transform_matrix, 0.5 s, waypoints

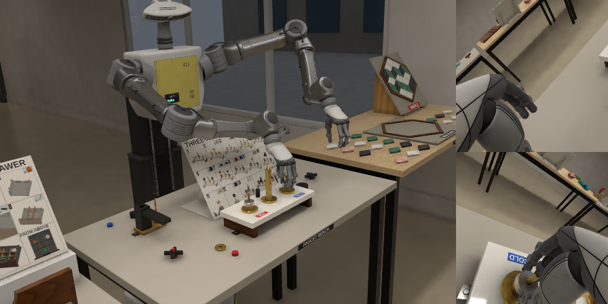R 656 61 98, 0 0 -100, 95 -31 0, 24, tips 15 28 134, 27 70 135, 6 67 135, -11 47 60. L 640 385 172, 0 0 -100, -97 26 0, 61, tips 12 -12 134, 25 -90 135, 7 -90 135, -11 -43 71. Base. Camera 1693 -1121 717, -72 63 -30, 67 74 -6
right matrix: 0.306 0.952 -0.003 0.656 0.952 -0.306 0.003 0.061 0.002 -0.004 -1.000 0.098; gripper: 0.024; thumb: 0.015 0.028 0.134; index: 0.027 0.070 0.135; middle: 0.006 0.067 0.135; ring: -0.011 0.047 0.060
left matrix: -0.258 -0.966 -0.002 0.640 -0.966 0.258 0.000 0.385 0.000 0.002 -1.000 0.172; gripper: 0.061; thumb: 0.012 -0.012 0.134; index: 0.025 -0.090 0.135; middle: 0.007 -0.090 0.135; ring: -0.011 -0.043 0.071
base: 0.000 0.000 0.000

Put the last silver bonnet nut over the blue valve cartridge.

right matrix: 0.306 0.952 0.000 0.657 0.952 -0.306 0.000 0.062 0.000 0.000 -1.000 0.098; gripper: 0.010; thumb: 0.018 0.069 0.116; index: 0.023 0.050 0.128; middle: 0.006 0.052 0.128
left matrix: -0.259 -0.966 -0.003 0.641 -0.966 0.259 0.001 0.384 0.000 0.003 -1.000 0.172; index: 0.025 -0.089 0.135; middle: 0.007 -0.089 0.136; ring: -0.011 -0.043 0.072
base: 0.001 0.000 0.000
